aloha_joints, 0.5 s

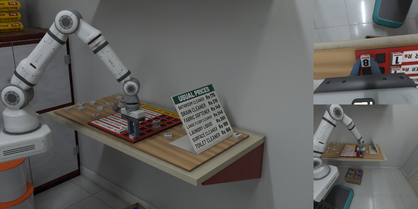R joints 31 34 110 0 35 133, 493 -260 903, 1 -1 -100, -27 96 -1, 27. Torso joints 526. Base. Camera -110 -1522 1501, 47 82 -31, 86 -50 -1
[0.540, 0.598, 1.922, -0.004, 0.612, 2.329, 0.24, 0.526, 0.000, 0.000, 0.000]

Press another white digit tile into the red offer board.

[0.538, 0.599, 1.921, -0.003, 0.613, 2.321, 0.38, 0.526, 0.000, 0.000, 0.000]
